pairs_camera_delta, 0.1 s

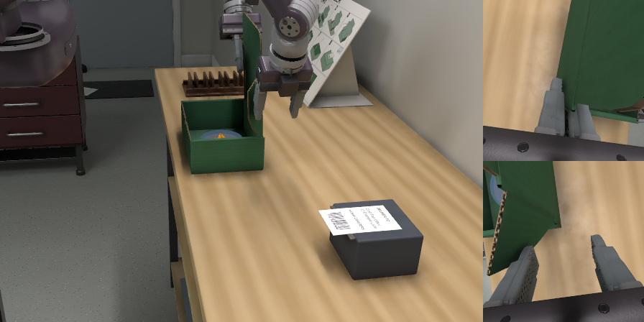R 68 -101 1177, -11 65 75, 98 -6 20, 63. L 6 -222 1396, 9 99 -12, -98 7 -19, 7. Base. Camera 571, 3 -90 -43

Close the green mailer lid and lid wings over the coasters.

R: position x=-21 y=-20 z=+19 rotation rx=+4.3 ry=-0.6 rz=+1.0 grip=-2 | L: position x=+1 y=+0 z=+0 rotation rx=+0.4 ry=-0.7 rz=-0.4 grip=-7 | base forward=+0 left=+0 turn_left=+0.0
